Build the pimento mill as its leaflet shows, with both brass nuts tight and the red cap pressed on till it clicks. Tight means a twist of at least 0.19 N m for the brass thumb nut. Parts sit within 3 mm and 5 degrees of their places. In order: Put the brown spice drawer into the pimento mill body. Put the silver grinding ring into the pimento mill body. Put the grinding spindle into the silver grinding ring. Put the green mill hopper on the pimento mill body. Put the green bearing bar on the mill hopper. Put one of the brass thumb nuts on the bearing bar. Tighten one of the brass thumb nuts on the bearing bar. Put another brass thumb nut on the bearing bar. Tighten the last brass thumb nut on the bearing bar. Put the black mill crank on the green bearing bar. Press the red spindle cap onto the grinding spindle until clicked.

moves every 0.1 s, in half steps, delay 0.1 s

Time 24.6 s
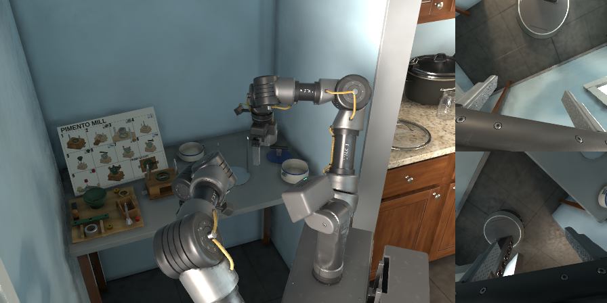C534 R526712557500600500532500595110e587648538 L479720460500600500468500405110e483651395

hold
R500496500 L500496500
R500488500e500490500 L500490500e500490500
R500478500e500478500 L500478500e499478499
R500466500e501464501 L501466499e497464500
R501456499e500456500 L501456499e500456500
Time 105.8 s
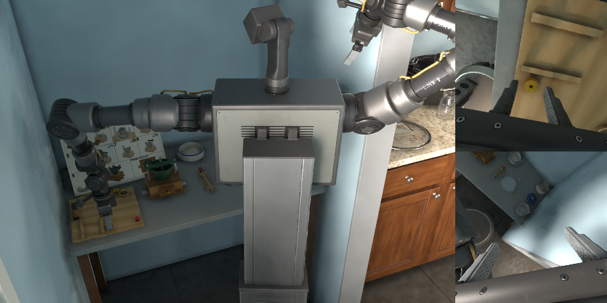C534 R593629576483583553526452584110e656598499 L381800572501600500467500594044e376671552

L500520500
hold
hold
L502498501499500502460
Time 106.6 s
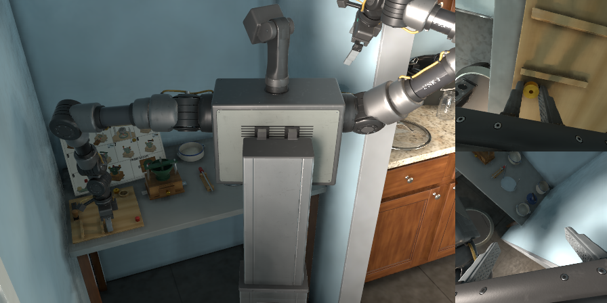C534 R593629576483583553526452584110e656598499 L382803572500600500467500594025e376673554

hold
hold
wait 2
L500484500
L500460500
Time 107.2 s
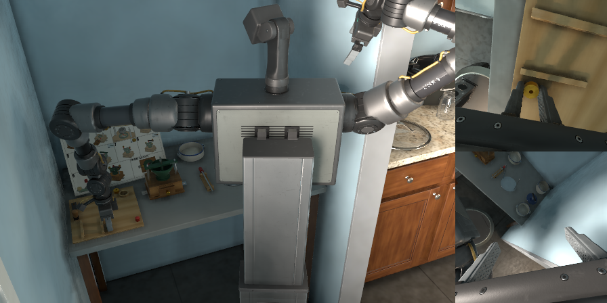C534 R593629576483583553526452584110e656598499 L382802572500600500467500594024e376672553

L500424500
L501394498
L507374504500496500500
L513368514500490500500
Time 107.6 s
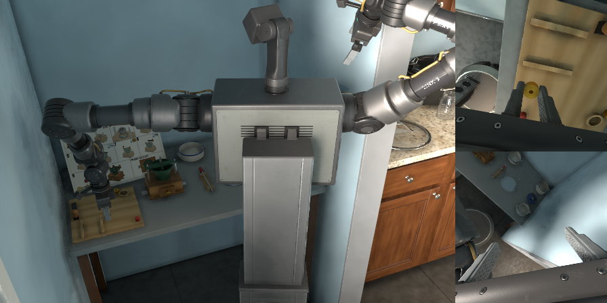C534 R592629576483583553526452584110e656598499 L382786572500600500467500594024e375665542

L529374534500478500500
L547390555498464499500
L565420578498450499500
L580448596498440499500
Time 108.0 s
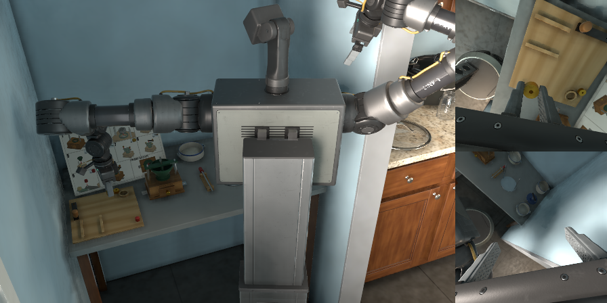C534 R593629576483583553527452584110e656598499 L390761582500600501446500584024e376658533

L588474602498436499500
L594490608500432500500
L593498605500432500500
L595500606500432500500
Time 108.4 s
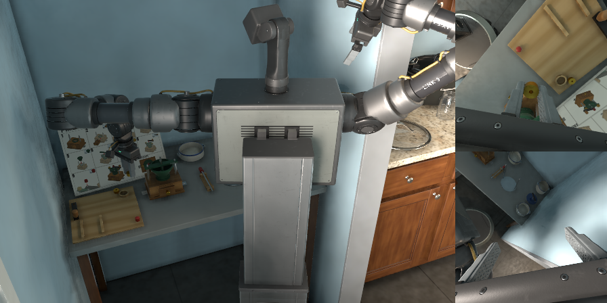C534 R592629576483583553526452584110e656598499 L408758602500600500415500553024e376667556

L593500605500432500500e535538642
L595500606500430500500e545518643
L593500605500432500500e555496639
L590502603500434500500e565476635
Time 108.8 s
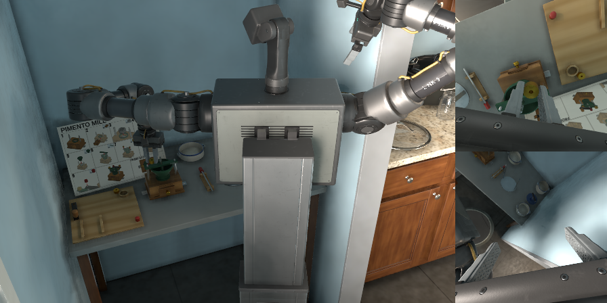C534 R592629576483583553526452584110e656598499 L426758623500600500400500509024e384671585

L578504590500440500500e565472615
L564506575502450501500e559484589
L543510551503466499500e542498557
L526514528501480498500
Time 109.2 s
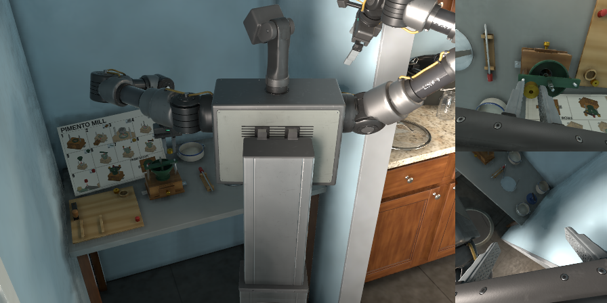C534 R593629577483583553527452584110e656598499 L439759639499600500403499475024e396668604

L510510510
hold
hold
hold
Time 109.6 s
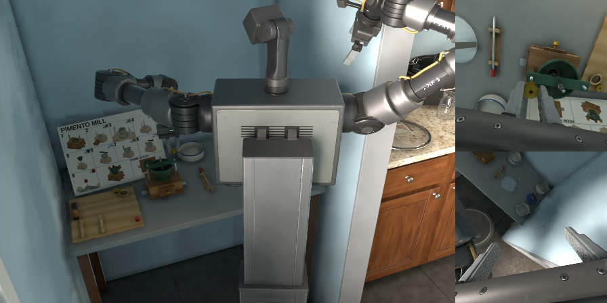C534 R592629576483583553526452584110e656598499 L440761640500600500404500471024e397668605

hold
L500508500
L498520499
L498530499
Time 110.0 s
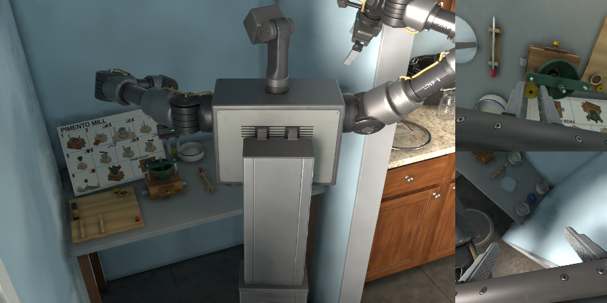C534 R593629576483583553527452584110e656598499 L440763640500600500404500471024e397669605

L500534500
L500530500
L500522500
L499514497
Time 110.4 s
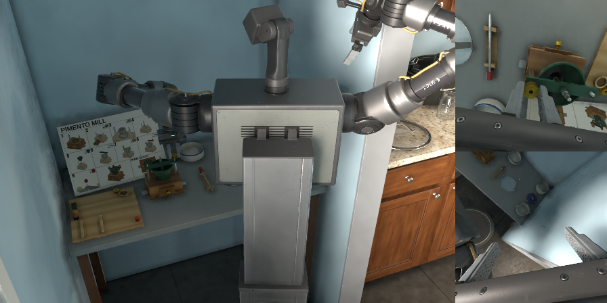C534 R593629576483583553526452584110e656598499 L440769640500600500404500471024e398672606

L498508499
L498504499
L501502498
hold
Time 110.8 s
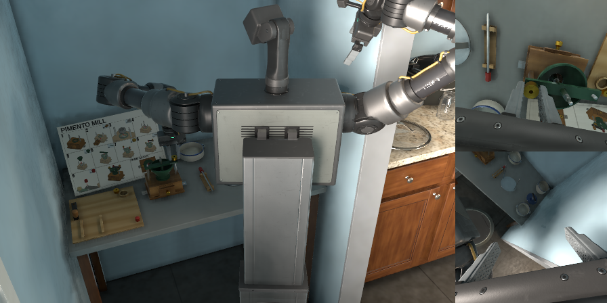C534 R593629576483583553526452584110e656598499 L440770640500600500404500471024e398673606

L503500499
L502500501
L501500503
L499500502
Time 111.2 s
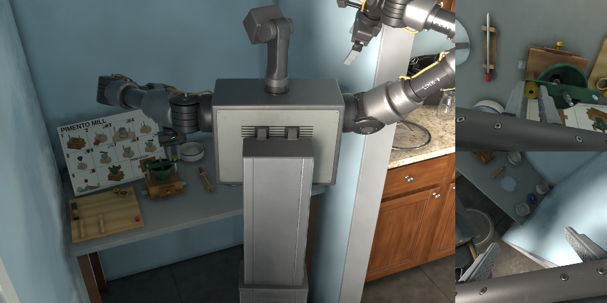C534 R593629576483583553526452584110e656598499 L440770640500600500404500471024e398673606

hold
L498502499
L501504498
L501504498
hold
